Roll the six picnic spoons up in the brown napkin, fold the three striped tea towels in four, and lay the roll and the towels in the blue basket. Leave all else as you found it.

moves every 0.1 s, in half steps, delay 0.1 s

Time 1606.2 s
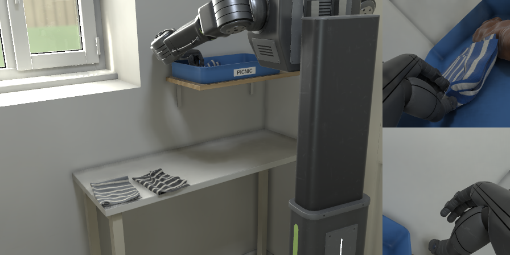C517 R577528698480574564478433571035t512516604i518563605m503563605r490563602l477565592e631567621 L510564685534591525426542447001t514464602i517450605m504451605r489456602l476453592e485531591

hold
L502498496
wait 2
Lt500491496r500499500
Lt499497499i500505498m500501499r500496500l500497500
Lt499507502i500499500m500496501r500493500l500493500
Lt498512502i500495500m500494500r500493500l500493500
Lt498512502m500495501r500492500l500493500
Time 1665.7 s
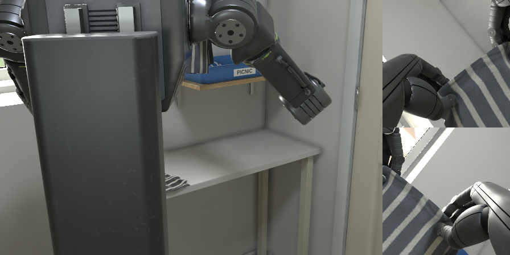C517 R510521577469566568481426564000t515538601i518550605m502551605r489547601l477546592e567554485 L482521576530566569479575437000t515461601i518449605m504450605r489455602l477453592e401553518

L500500500 B538435542
B538434543
B539434543
B539434542
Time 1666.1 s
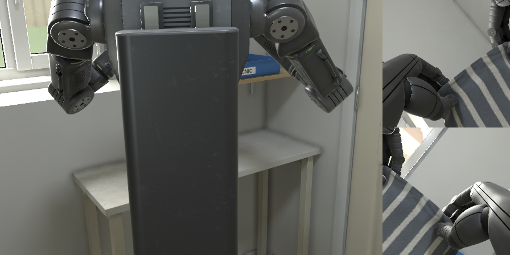C517 R522521595461566564473426561000t515538601i518550605m502551605r489547601l477546592e589554511 L494521592521566572487575435000t515461601i518449605m504450605r489455602l477453592e420553523

B538434542
B537435541
B537437541
B536438540
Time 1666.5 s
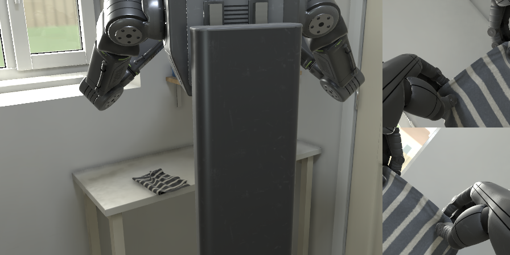C517 R531521615453566558466425557000t515538601i518550605m502551605r489547601l477546592e608554540 L504521608512566574495575434000t515461601i518449605m504450605r489455602l477453592e439553530

B535440539
B534442537
Rt500513495 B532445535
B530447533
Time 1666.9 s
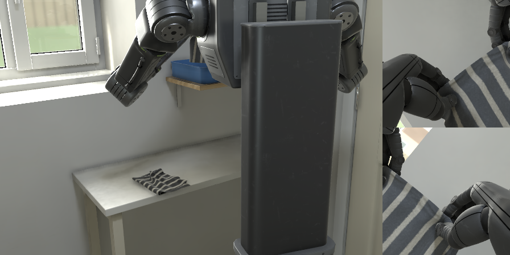C517 R537521633447566553460425553000t515538601i518550605m502551605r489547601l477546592e622554568 L510521623503566575503575433000t515461601i518449605m504450605r489455602l477453592e455553539

B528451531
Rt500513494i499487495m501493497 B526454529
Rl500499500 B524458527
B522461525
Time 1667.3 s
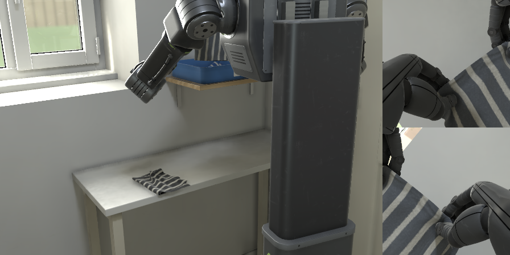C517 R540521649442566548455426549000t515538602i518551605m503551606r489547601l477546592e631554593 L515521636497567575509575434000t515461601i518449605m504450605r489455602l477453592e467553548

B519466522
B516470519
B514475516
B512479513
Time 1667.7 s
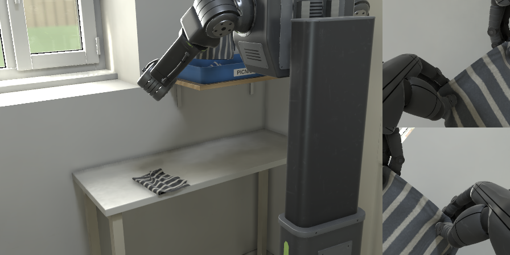C517 R541521660439566544452426546000t515538602i518551605m503551606r489547601l477545592e636554610 L517521646492567574513575435000t515461601i518449605m504450605r489455602l477453592e476553555

B509484510
B506489507
B503494504
hold
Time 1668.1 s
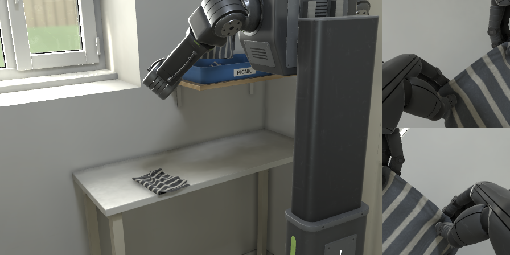C517 R542521664438566542451426545000t515538602i518551605m503551606r489547601l477545592e638554619 L517521650490567574515575435000t515461601i518449605m504450605r489455602l477453592e479553558

hold
hold
hold
hold
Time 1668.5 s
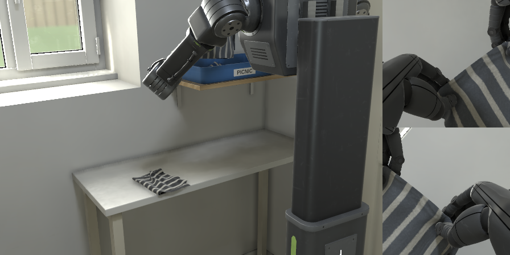C517 R541521664438566542451425545000t515538602i518551605m503551606r489547601l477545592e639554619 L517521649490566574515575435000t515461601i518449605m504450605r489455602l477453592e480553559

hold
hold
hold
hold
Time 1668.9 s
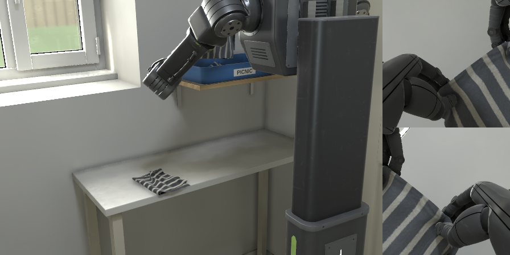C517 R541521664438566542451426545000t515538602i518551605m503551606r489547601l477545592e638554619 L517521650490566574515575435000t515461601i518449605m504450605r489455602l477453592e480553559

hold
R503508500499500499500 L503508500497500500500
R506518503497500497500 L508520503496500498500
R508526506496500496500 L511528506493500498500
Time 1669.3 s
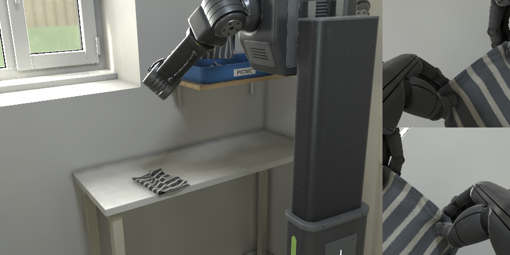C517 R542522664439567542450426545000t515538602i518551605m503551606r489547601l477545592e639554619 L517522650490567573515574434000t515461601i518449605m504450605r489455602l477453592e480553559

R508528506495498494500 L511528506493500498500
R508528506495498494500 L508528506493500498500
R507528507495498494500 L508526506494500497500
R503526509495500494500 L505526509492500497500
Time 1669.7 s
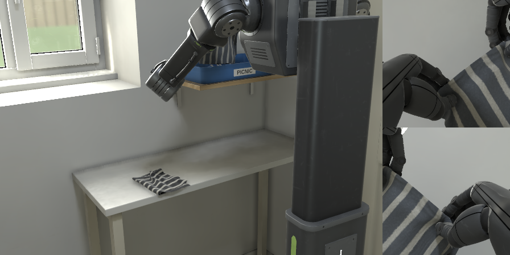C517 R543527666440570539448429547000t515538602i518550605m503551606r489547601l477545592e641554618 L519527651491570571516571431000t515461601i518449605m504450605r489455602l477453592e482554559

R498524513493500493500 L500524511492500497500
R492520515493500493500 L495522515490500498500
R490518518493500490500 L490520518489500497500
R487518518492500491500 L488518519487500498500
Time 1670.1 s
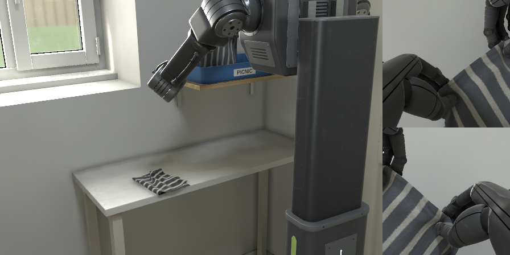C517 R543532668443574537445433550000t515538602i518550605m503551606r489547601l477545592e642553619 L519532654492574567517567428000t515461601i518449605m504450605r489455602l477453592e483555559

R485516519492500491500 L485516519489500497500
R485518519492500491500 L485516519489500497500
R485518519493500490500 L485518519489500497500
R485518519495500491500 L485518519489500497500t500487494
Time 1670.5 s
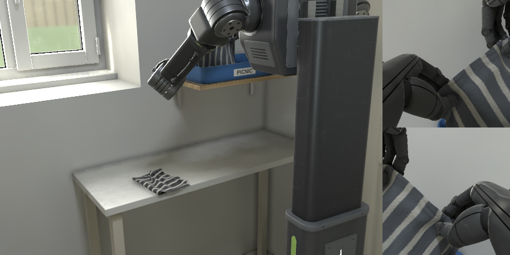C517 R540535672447579533441439553000t515538602i518550605m503551606r489547601l477545592e639552621 L517535658493579561518561423000t515461601i518449605m504450605r489455602l477453592e483554561

R485516519493500493500 L485518519490500498500
R485518519493500493500 L485518519490500498500
R485518519493500493500 L487520521490500498500l500501500e495488510
R487518518493500493500 L488520519492500497500i499513496
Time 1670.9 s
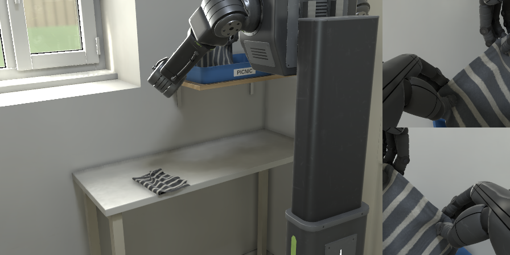C517 R538539676451582529438444555000t515538602i518550605m503551606r489547601l477545592e635550624 L514539661494583556519556419000t515461602i518449605m504450605r489455602l477453592e483552563

R487518518495500494500 L487520518493500498500
R487516518495500494500 L487518518493500498500m500506498
R487518518496500493500 L487518518492500500500r500501500
R485518519495500491500 L487518521490500498500
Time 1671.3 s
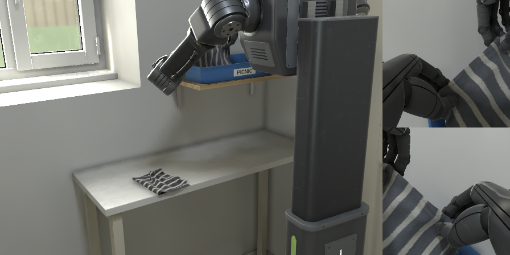C517 R536542680455585526436449557000t515538602i518550605m503551606r489547601l477545592e632549625 L512543665495585552519552417000t515462602i519450606m504451605r489455602l477454592e483551564

R485518519493500493500 L485520519490500498500t500485493i498513495l500501500
R485518519493500493500 L485520519492500497500m500506497
R487518518495500494500 L487520518492500497500
R487518518495500494500 L487520518492500497500
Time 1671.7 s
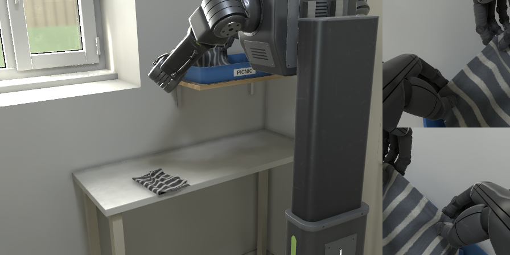C517 R533546684458588522434454559000t515538602i518550605m503551606r489547601l477545592e628548627 L510547669497588547520546414000t514462602i517449606m503451605r489456602l477455592e483549566

R488516517496500493500 L488518517493500498500
R491512511 L491512511494500500500
hold
hold
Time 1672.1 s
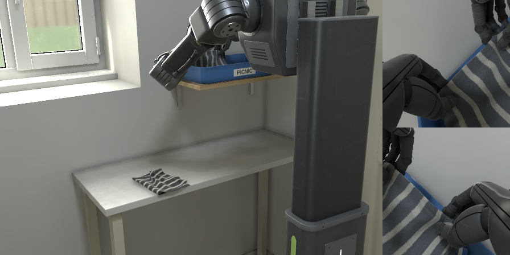C517 R531549687462590520432458560000t515538602i518550605m503551606r489547601l477545592e625546628 L508550672497590543520542412000t514462602i517449606m503451605r489456602l477455592e484548568

R500498497500502500500
hold
L500498497
R500498497
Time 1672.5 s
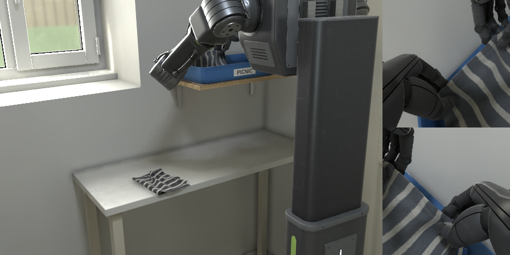C517 R531549687462590520433458561000t515538602i518550605m503551606r489547601l477545592e624546628 L508550672497590543520542412000t514462602i517449606m503451605r489456602l477455592e484548568

hold
hold
L500498500
hold
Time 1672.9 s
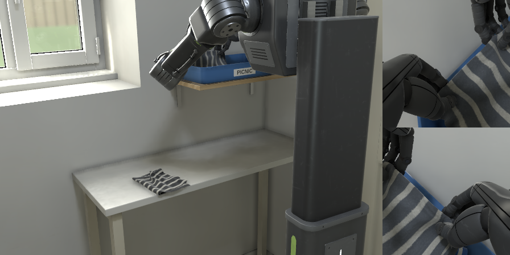C517 R531549687462590520433458561000t515538602i518550605m503551606r489547601l477545592e624546628 L508550672497590543520542412000t514462602i517449606m503451605r489456602l477455592e484548568

hold
hold
hold
hold
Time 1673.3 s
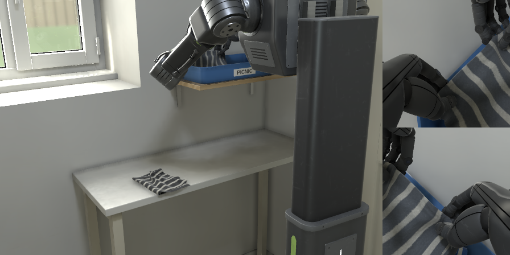C517 R531549687462590520433458561000t515538602i518550605m503551606r489547601l477545592e624546628 L508550673497590543520542412000t514462602i517449606m503451605r489456602l477455592e485548568

hold
hold
hold
hold
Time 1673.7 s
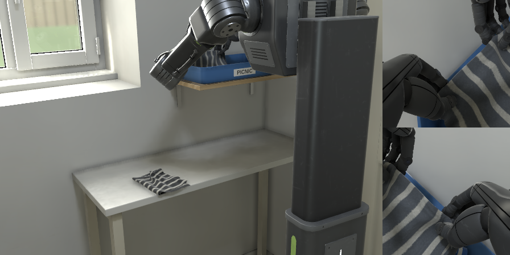C517 R531549687462590520433458561000t515538602i518550605m503551606r489547601l477545592e624546628 L508550673497590543520542412000t514462602i517449606m503451605r489456602l477455592e485548568

L500500497
R497502500499500499500 L497504500499500499500
R496504504497500497500 L494506503496500498500
R493506507 L494506505
R493508507497498497500 L493506507496500498500
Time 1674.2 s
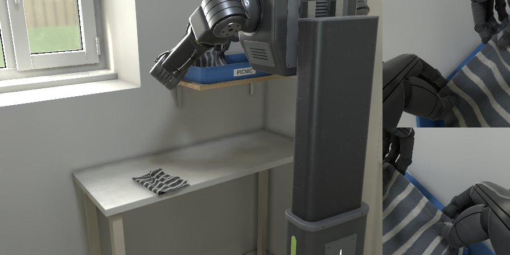C517 R531550687463591520432459561000t515538602i518550605m503551606r489547601l477545592e624546629 L507551673498591541520541411000t514462602i517449606m503451605r489456602l477455592e485547569

R493508507497500497500 L494508505496500498500
R494506505497500497500 L494508505496500498500
R494506505497500497500 L494508505496500498500
R494506505497500497500 L494508505
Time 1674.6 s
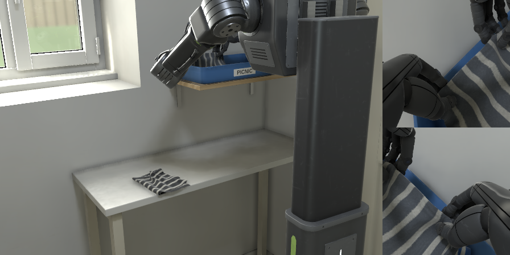C517 R529551689464592518431461562000t515538602i518550605m503551606r489547601l477545592e622545629 L506552675499592539521538410000t514462602i517449606m503451605r489456602l477455592e485547570

R494508505497500497500 L496506507497500500500
R493506507497500497500 L496508507496500501500
R493506507497500497500 L493508507494500500500
R493506507499500496500 L493508507
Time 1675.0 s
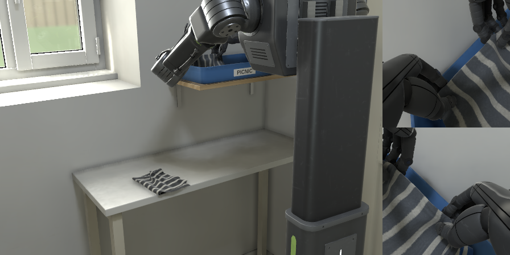C517 R528553691466593516431464562000t515538602i518550605m503551606r489547601l477545592e620544630 L505554676499593537521536409000t514462602i517449606m503451605r489456602l477455592e486546571

R496506507499500496500 L493506507496500498500
R494506505497500497500 L494506505496500498500
R494506505497500497500 L494508505496500498500
R494506505497500497500 L494508505496500498500
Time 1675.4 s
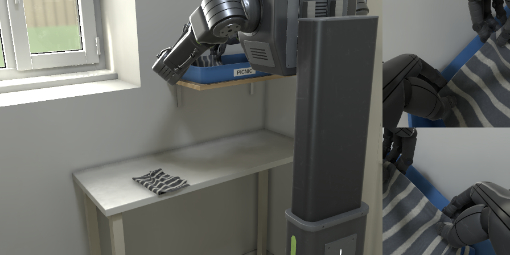C517 R527554692468594514430466563000t515538602i518550605m503551606r489547601l477545592e617543631 L504555678500594534521533408000t514462602i517449606m503451605r489456602l477455592e486545572

R494506505497500497500 L494508505496500498500
R494506505497500497500 L494506505496498498500
R496508507496500496500 L494508505494498500500
R494508505 L494508505
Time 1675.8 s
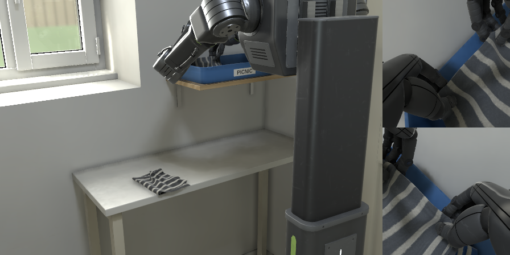C517 R526556694470594513429469563000t515538602i518550605m503551606r489547601l477545592e615542631 L503557679500595532522531407000t514462602i517449606m503451605r489456602l477455592e487544573

R494508505496500496500 L496510504494500500500
R494508505 L496510504
R496508504499500496500 L496510504496500498500
R497510503499500496500 L496510504496500498500
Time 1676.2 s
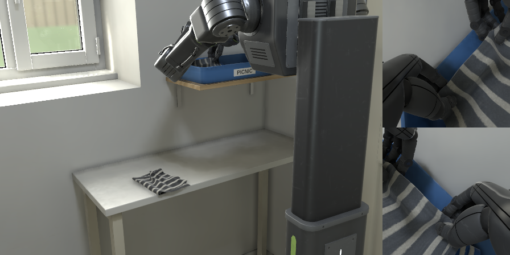C517 R525558695472595511429472564000t515538602i518550605m503551606r489547601l477545592e612541632 L502559681501596529522528406000t514462602i517449606m503451605r489456602l477455592e488542575

R497508503496500496500 L497510503496500498500
R497510503496500496500 L497510503494500500500
R497508503496500496500 L497510503494500500500
R497508503 L496510504494500500500
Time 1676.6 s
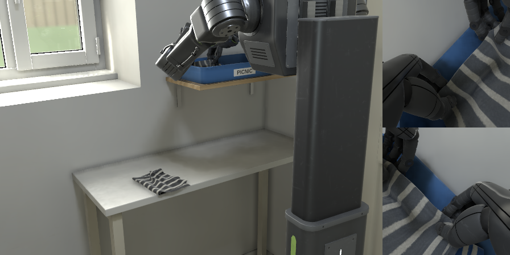C517 R525560696474596508428475564000t515538602i518550605m503551606r489547601l477545592e610540632 L501561682501597526522525406000t514462602i517449606m503451605r489456602l477455592e489542576

R497508503497500497500 L497512503496500498500
R497510503496500496500 L497512503496500498500
R496508501 L497510503496500498500
R497506500
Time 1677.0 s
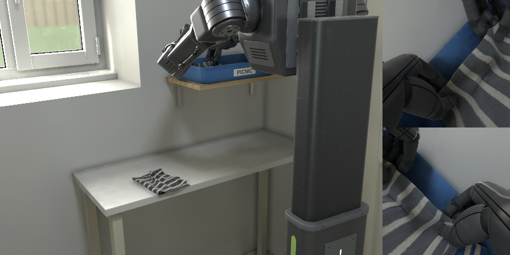C517 R524562697476597506427478565000t515538602i518550605m503551606r489547601l477545592e608539632 L501564683502597523522522405000t514462602i517449606m503451605r489456602l477455592e490541577

hold
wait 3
R500498497
Rt500511495i499488496r500501500l500501500 Lt501488495i500512496m501505498r500499500l500499500
R500496497t499502499i500494498m501497498r500503501l499505500 L500496497t500498499i501506498m501501499r500496500l500495500
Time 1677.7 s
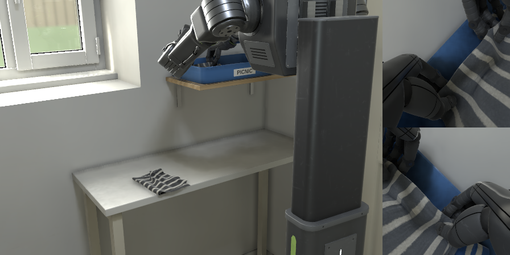C517 R524562698477597506427479565000t515538602i518550605m503551606r489547601l477545592e607539632 L501564683502598522522521405000t514462602i517449606m503451605r489456602l477455592e491540578

R500494497t498490502i500502500m501502500r500507501l500507500 Lt499509502i501499499m500497500r500493500l500492500
R502492496t498485503i500506500m500505500r500508501l500508500 L502494496t498515502i500495499m500493500r500489500l500490500
R502492496t498486502i500505500m500504500r500505501 L502492496i500496500m500495500r500493500
R502492496t499489501i500507500m500506500r500505500l501507500 L500492494t499511501i500493501m500494501r500492500l500492500
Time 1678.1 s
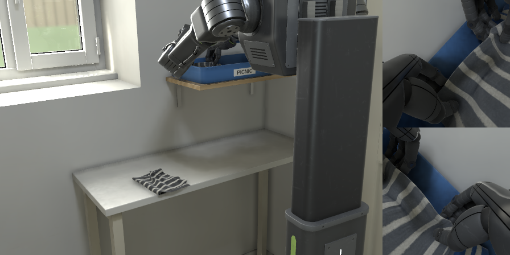C517 R524562698477597506427479565014t513527604i518554605m503554605r489554602l477553592e607538632 L501564683502598522522521405012t513472604i518447605m503447605r489447602l477446592e491540578

R502492496t499496500i500503500m500503500r500503500l500506500 L499492496t500505500i500496500m500497500r500496500l500496500
R502492496t500496500i500505500m500505500r500505500l500507500 L499494496t500505500i500495500m500495500r500495500l500494500
R499492496t500497500r500504500l500505500 L500494497
R499492496t500495500i500504500m500504500r500505500l500505500 L502494496t500505500i500495500m500495500r500495500l500495500
